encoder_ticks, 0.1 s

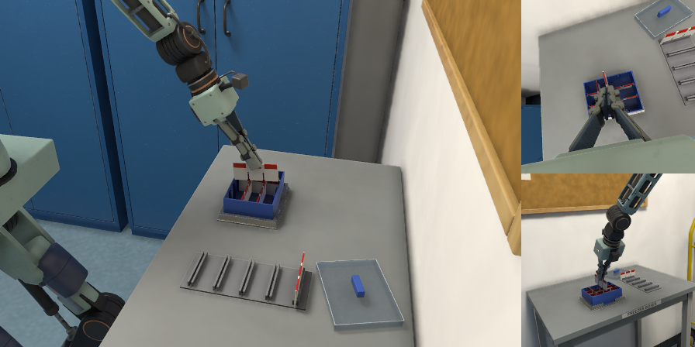R joints -32 21 -4 120 -54 18 81, 539 188 113, 53 -3 -85, -5 -100 0, 1. Torso joints 321. Base. Camera 677 -672 608, -12 85 -52, 99 15 2
1687,2289,2007,3409,1430,2258,2965,1,321,0,0,2048

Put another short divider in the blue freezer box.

1685,2291,2002,3411,1425,2253,2970,0,321,0,0,2048
